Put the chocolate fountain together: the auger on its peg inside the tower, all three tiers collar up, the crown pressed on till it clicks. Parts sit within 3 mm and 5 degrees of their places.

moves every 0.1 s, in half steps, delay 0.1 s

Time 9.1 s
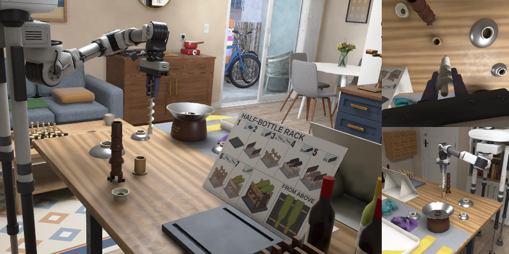C517 R468579604496600496428500570026e418539676

R543472610502470500500
R543474610502470500500
R544476610500470498500
R544478612500470498500
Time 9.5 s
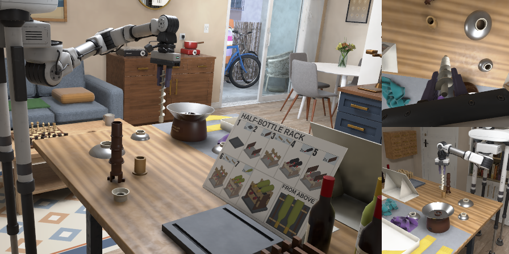C517 R477573626497600495415500553026e410538681

R542480612500470500500
R543482610502470500500
R543482610502470500500
R543484610502470500500
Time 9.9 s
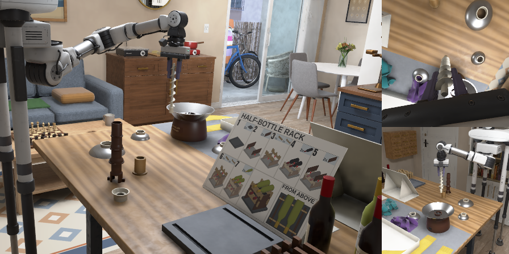C517 R485569648498600495406500534026e406537683

R544486612500468498500
R544488612502470499500
R544490612502470500500
R544494610502470500500
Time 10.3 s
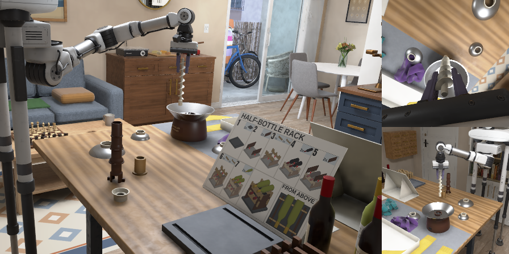C517 R494566671499600494401500514026e408536681

R545500608502470500500
R542512605502474499500
R538526594502478499500
R528546569502486499500
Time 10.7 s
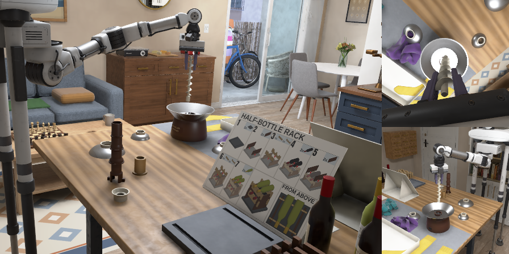C517 R502566693500600494400500494026e418535675

R519560538
R511560515
R503546505
R500524500500498500500
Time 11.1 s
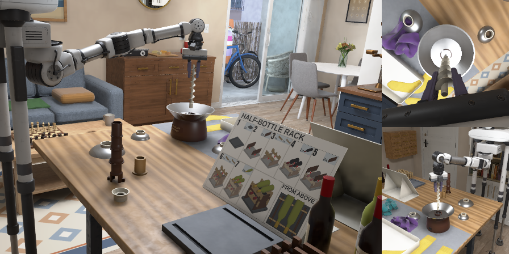C517 R505577700500600495401500490026e423540673

R500508498
hold
hold
hold
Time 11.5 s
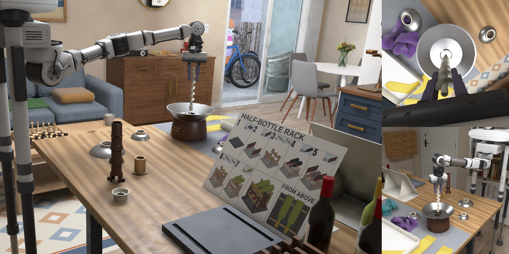C517 R505579700500600495401500489026e422542674

R500502498
R499504498
R497508495
R497508495
R499508496
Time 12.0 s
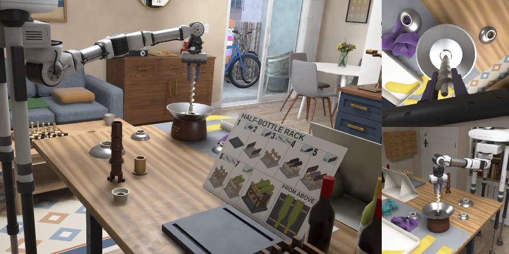C517 R505581699500600495401500489026e421543675

R499508498
R500510498
R500510500
R500510500
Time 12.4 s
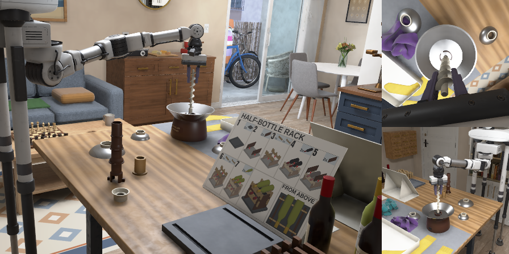C517 R505582699500600495401500489026e421544676

R500510500
R500512500
R500512498
R500512498
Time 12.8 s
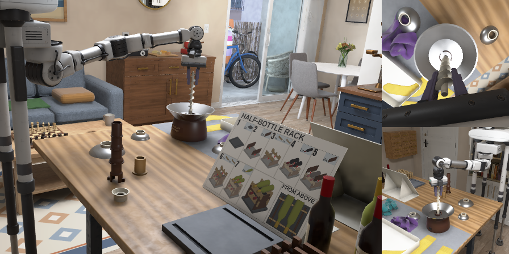C517 R505584699500600495401500489026e420544677

R500510498
R500510500
R500512500
R500500500
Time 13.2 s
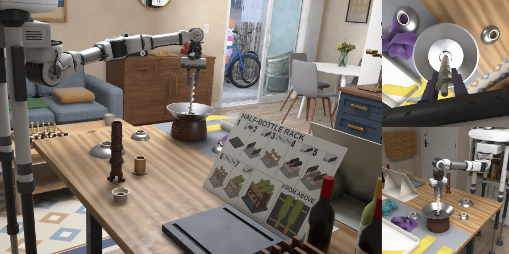C517 R505586699500600495401500489026e420545677

hold
hold
hold
hold
hold
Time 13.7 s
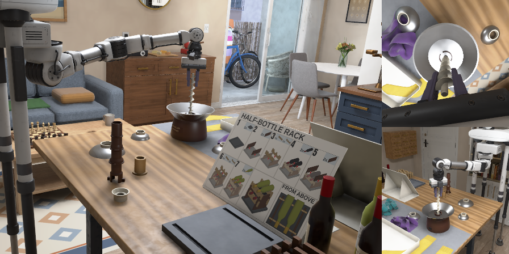C517 R505586699500600495401500489026e420545677

R500500500498498500500
R500500500498486500500
R500500500498470500500
R500500498498462500500
R500500498498460500500
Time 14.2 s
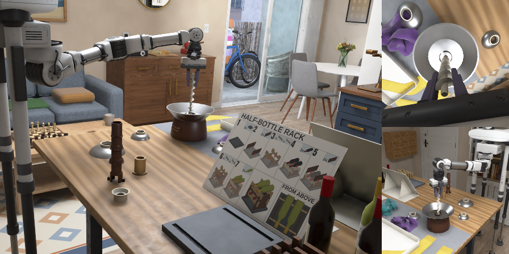C517 R505586699501600495403500476026e419545677

R500500498498460500500
R500500500500462500500
R500500500500510500500
hold
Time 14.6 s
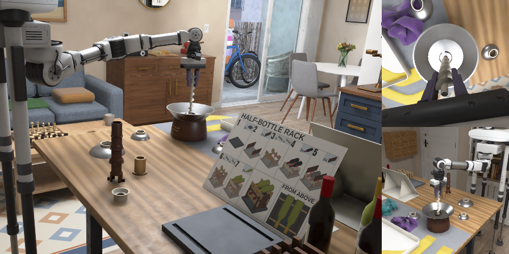C517 R505586699502600495412500453026e418545678

R500500500500516500500
hold
hold
R500500500500514500500
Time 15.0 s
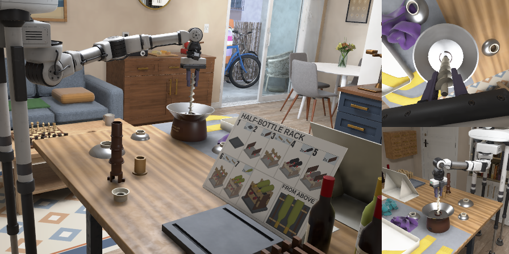C517 R505586699502600495407500464026e419545678

R500500500500530500500
R502500500500538500500
R502500500500536500521
R500500500500524500500
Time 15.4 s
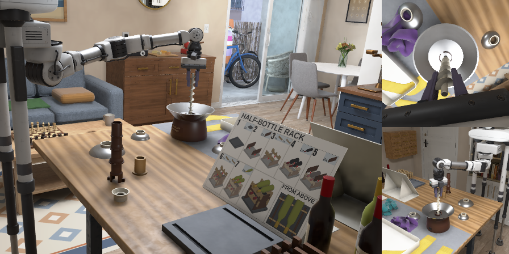C517 R505586699500600494402499482026e420545677

hold
hold
hold
hold
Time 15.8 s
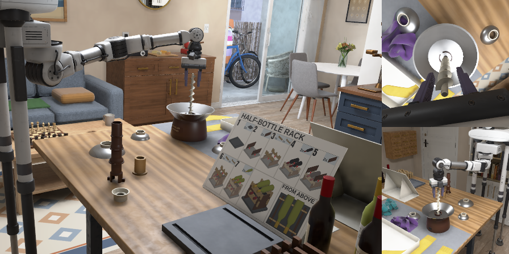C517 R505586699500600495401499490047e420545677

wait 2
R500480500
R501458502
R501426502
R500408502500500500510
R496410491500502500500
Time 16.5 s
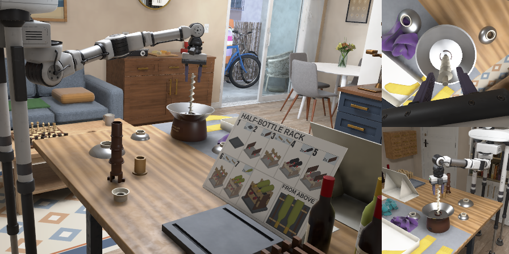C517 R505579699500600494401499490047e422542674

R492428473498504500500
R486454441496512499500
R478474414492518500500
R473494394487524501500
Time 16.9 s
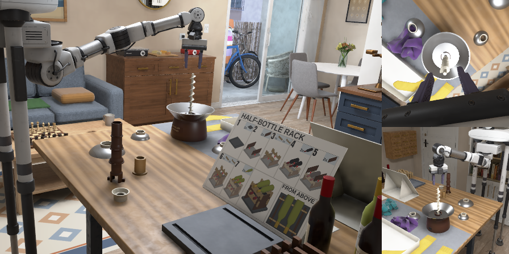C517 R503563691500600493400500495057e419534674

R471506385484528500500
R470514383484530500500e465504526
R470518383483530502500e473504518
R470520383483530504500e487510511
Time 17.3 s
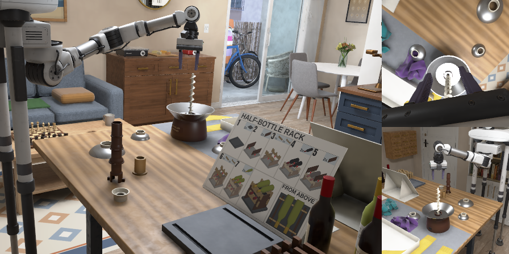C517 R498564672498599485401500512057e414535678

R472524384483530504500e498516508
R471524385484530504500e495502503
R469524385484530506500e502502499
R467526386484530506500e509512498
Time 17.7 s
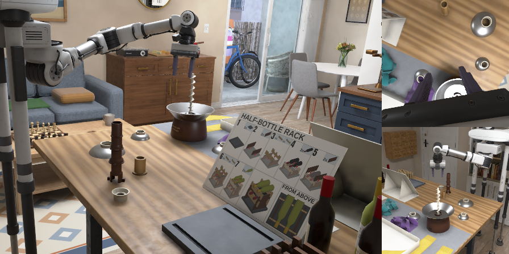C517 R492568649492597476405500532057e411536680

R467528386483530508500
R467528386483530508500
R467528386485530509500
R464528388485528509500
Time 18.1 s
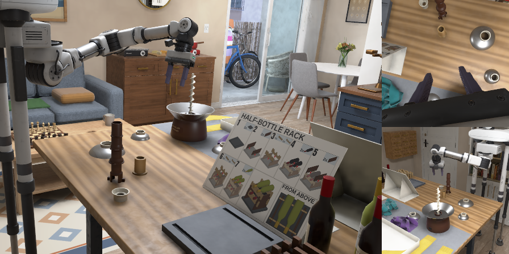C517 R484574624480593468415500553057e417541678

R464528390487528509500
R463530392487530509500
R461532393487530509500
R456532396489528512500e546524466
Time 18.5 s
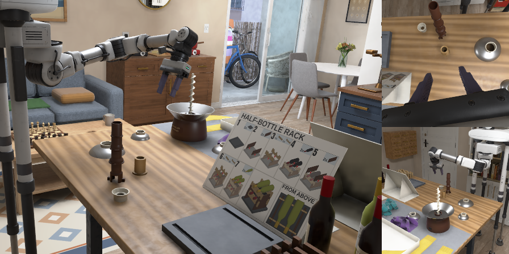C517 R478579604469589466426500567057e423546675

R453534401491526512500
R450532411492520508500
R452534428495514505500
R459526450
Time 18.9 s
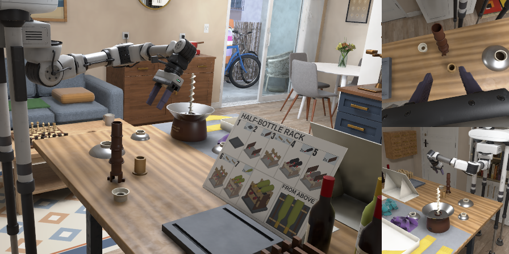C517 R468586585457584467439500579057e432551668

R470520470
R485510486
R495504497
hold
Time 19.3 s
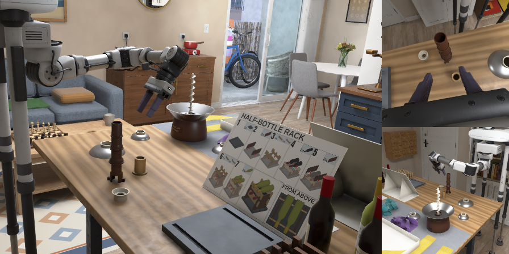C517 R462590577455583468441500581057e433554667

hold
hold
R484508490
R468516480
R452526469
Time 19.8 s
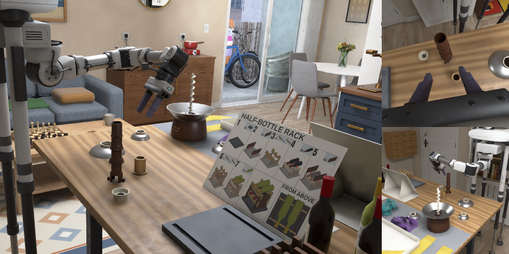C517 R461591577455583467441500581057e433554667

R447530464
R442532461e502512499
R442532459498500501500e502508499
R446530462
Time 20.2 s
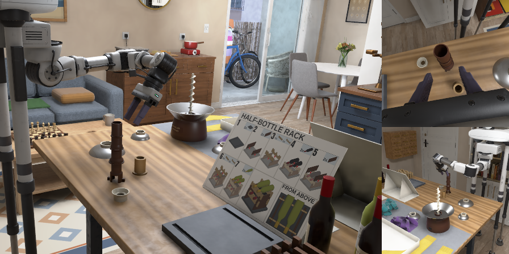C517 R451596570455583468441500581057e433557667

R451528465
R462522472
R474516481500500500466
R488510491
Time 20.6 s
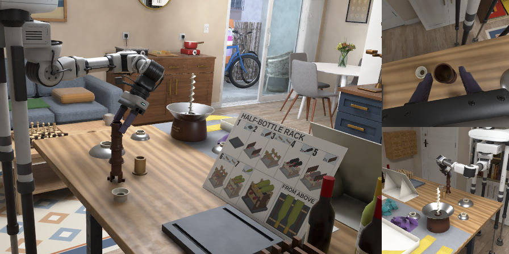C517 R441602563455583467441500581057e434558666

R497506497
hold
hold
R500500500
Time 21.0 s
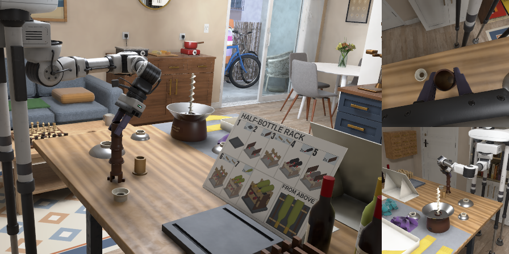C517 R439604562454583467441500581036e435559666

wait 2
R500480500
R499458506
R496432526500494500500
R492420548500488500500
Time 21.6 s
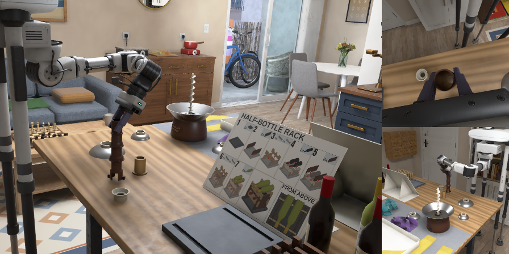C517 R439600562455583467441500581036e435557666

R495418569500476500500
R498426580500468500500
R504436581500462502500
R507444580500460502500e399476559
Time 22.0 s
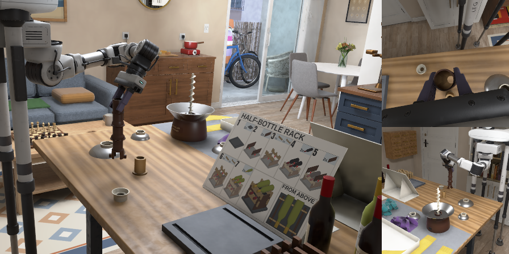C517 R438585574461583460430501571036e421551677

R511448579500460502500
R515448580500460500500
R519448581500460500500
R521450580500460500500
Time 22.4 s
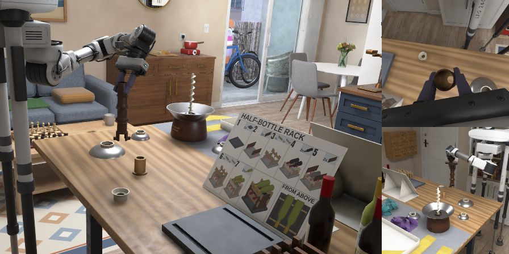C517 R440574590473583451413500549036e402547687

R523452580500460500500
R525452581500460500500
R527452581500460500500
R529452582500460500500e437474503
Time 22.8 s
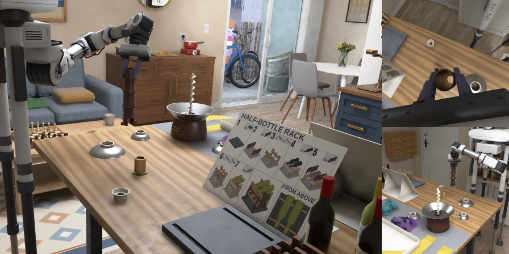C517 R445564606488583445403500523036e385544692

R531452580500460500500
R535454581500458500500
R535454581500458500500
R537454582500460500500
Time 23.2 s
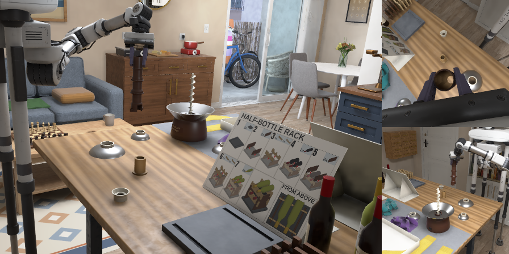C517 R451554622503582444400500494036e374540692

R540454580500460500500
R542454579500458500500e478462488
R544456579500458500500
R544456579500460500500
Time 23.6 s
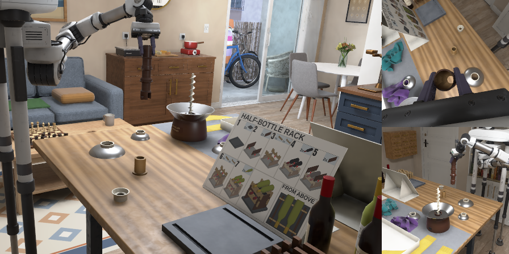C517 R459545639519582447406500466036e368534691

R546456580500460500500
R548456578502458500500e516486494
R551458577502458500500
R551460577500460500500e532492496
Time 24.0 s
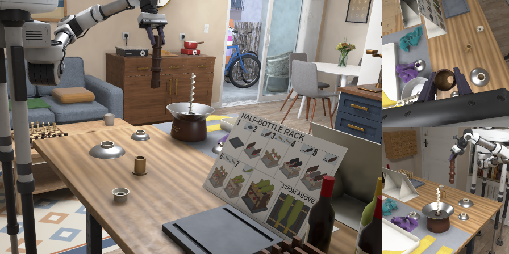C517 R468536655533583455419500441036e369528688

R553460577500460500500e534490494
R555460576500458500500e539488491
R560460575500458498500e548488489
R562462573500458498500e553488487
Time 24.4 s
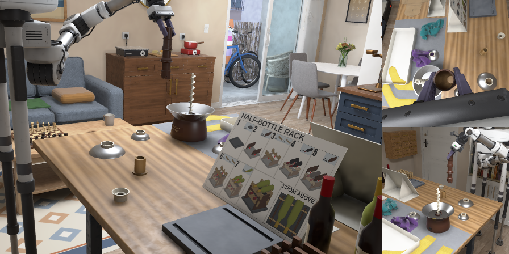C517 R479528670544583466439500421036e376526687

R564466572500458500500e562490485
R566468572500460500500e565484479
R575472572500462500500e576480470
R579480571502466500500e590486463
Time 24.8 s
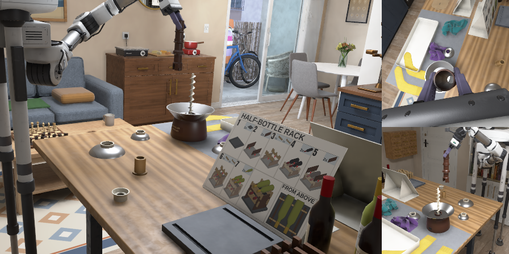C517 R493519687553583481467499406036e392522682

R576498558502474500500e587498464
R566516541502484500500
R541530525
R518532509500498498500
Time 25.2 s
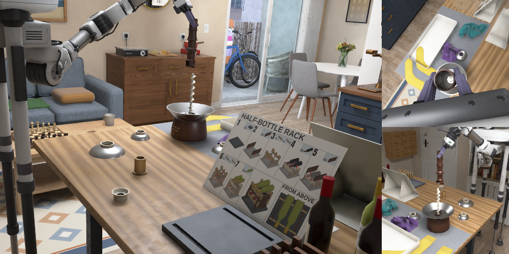C517 R506519697555583489481500402036e404521677

R504522501
R500508498500500500500
R500500498
hold
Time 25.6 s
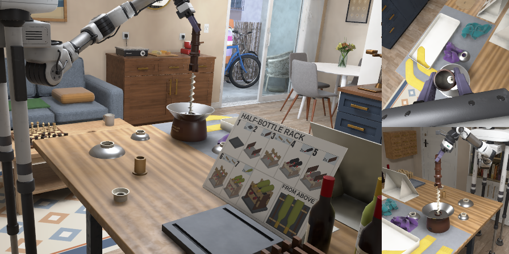C517 R508523699555583490483500402036e405524678

hold
R499518498
R499540496500500498500
R499564498
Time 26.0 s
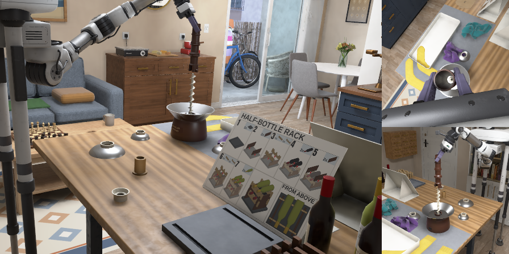C517 R508524698555583490482500402036e404524679

R498574501
R498580501
R498582501
R498582500
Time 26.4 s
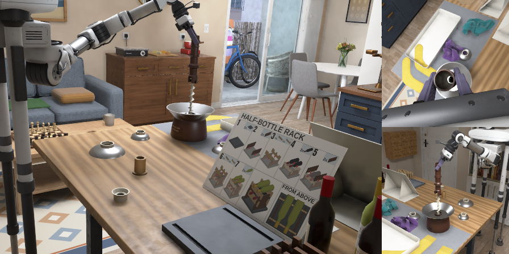C517 R508538698556582491483501402036e398533685

R500582500
R500582500
R498582500
R498576501
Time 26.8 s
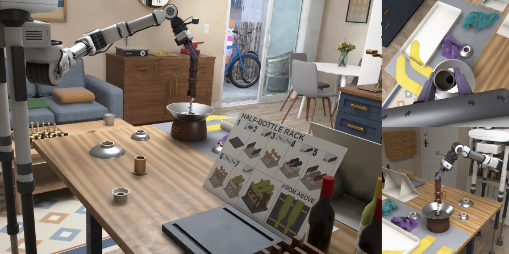C517 R508555698556582490482500402036e393542689

R498570501
R500556500
R500538500
R500518500
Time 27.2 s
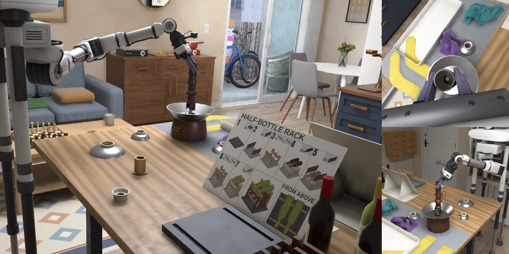C517 R508570698556582490482500402036e390550692

hold
hold
hold
R500500500
R499504498
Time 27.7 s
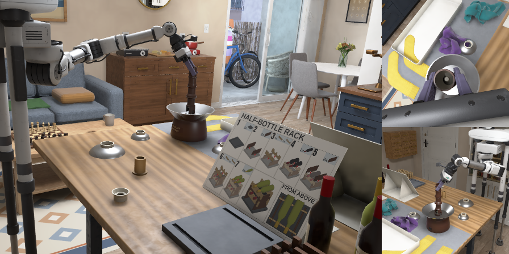C517 R508572698556582490482500402036e390551692

R499506498
R499506498
R498506500
R498508500
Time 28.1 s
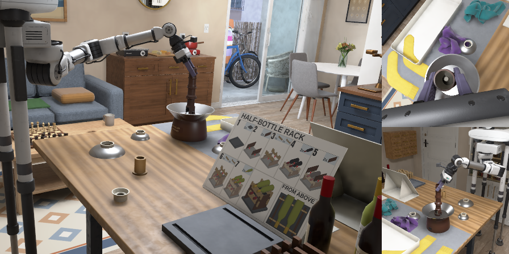C517 R508573698556582490482500402036e389552692

R500510500
R500512500
R500514500
R500518502
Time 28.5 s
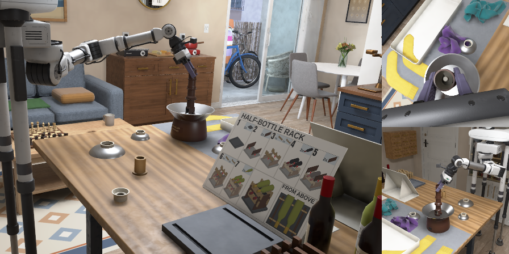C517 R507574698556582490482501402036e389552692

R502502500500500500500
R501502502
hold
hold
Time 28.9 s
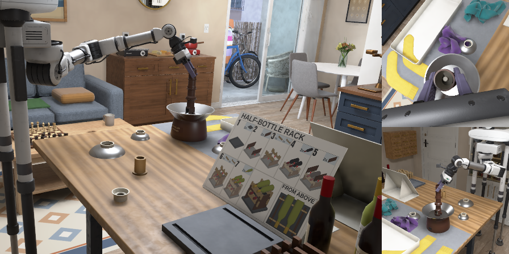C517 R508574698556582490482500402036e389552692

hold
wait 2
R501502502500498502500
R503502503500494502500
R500502502500498500500
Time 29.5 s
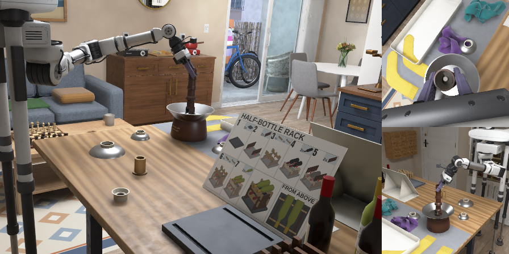C517 R507574698556582490483500402036e389552692

R496502501500508500500
R494502500500506500500
R496502499500496500500
R497502495502496500500
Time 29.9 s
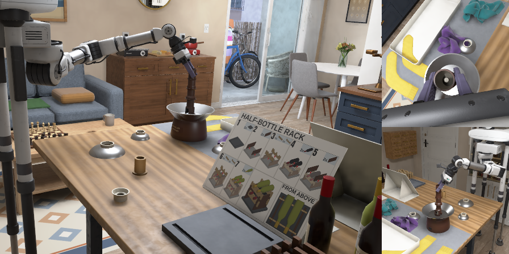C517 R507574698556582489481500402036e389553692

R500502494500506502500
R503502495500504502500
R506502500498494501500
R506502501498494500500
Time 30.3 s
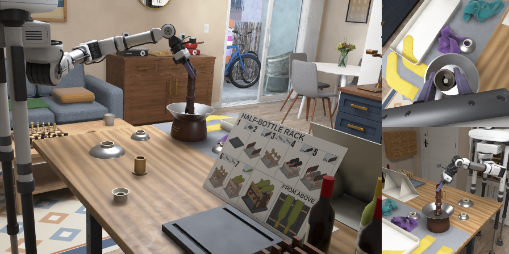C517 R507574698556582490481501402036e389553692

R503502503498506500500
R501504502
R500504502500500500500
R498508500
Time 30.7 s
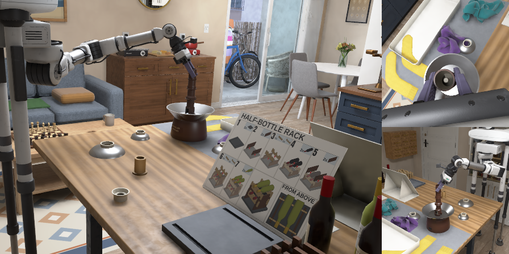C517 R507574698555583489480500402036e390552692

R498512500
R500518502
R500522502
R501502502
